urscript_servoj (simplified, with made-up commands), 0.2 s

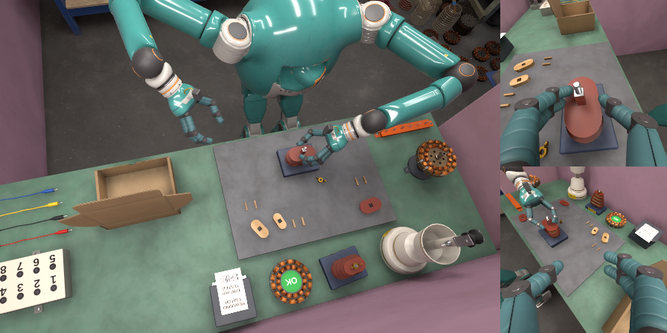R joints 101 144 -72 128 -31 55 -141, 347 -352 262, 54 54 -65, 76 -64 11, 59, tips 0 -39 145, 12 37 147, -12 38 146. L joints 102 61 -81 121 -75 27 -117, 405 -64 104, 0 -80 -59, -98 11 -14, 41, tips 0 30 146, 12 -23 145, -12 -34 147. Torso joints 437. Base. Camera 742 -404 1062, -31 15 -94, 23 97 8
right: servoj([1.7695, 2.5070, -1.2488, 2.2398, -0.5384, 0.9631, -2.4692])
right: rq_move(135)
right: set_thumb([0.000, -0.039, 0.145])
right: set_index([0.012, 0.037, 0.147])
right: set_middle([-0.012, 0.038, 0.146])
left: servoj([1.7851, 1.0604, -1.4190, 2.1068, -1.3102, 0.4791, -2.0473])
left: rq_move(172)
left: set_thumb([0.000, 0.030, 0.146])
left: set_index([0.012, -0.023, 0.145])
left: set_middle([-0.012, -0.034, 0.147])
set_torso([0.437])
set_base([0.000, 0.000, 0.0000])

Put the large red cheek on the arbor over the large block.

right: set_middle([-0.012, 0.038, 0.147])
left: servoj([1.7850, 1.0602, -1.4198, 2.1067, -1.3119, 0.4785, -2.0462])
left: rq_move(202)
left: set_thumb([0.000, 0.021, 0.144])
left: set_index([0.012, -0.022, 0.145])
left: set_middle([-0.012, -0.020, 0.144])
set_base([0.000, 0.000, -0.0001])
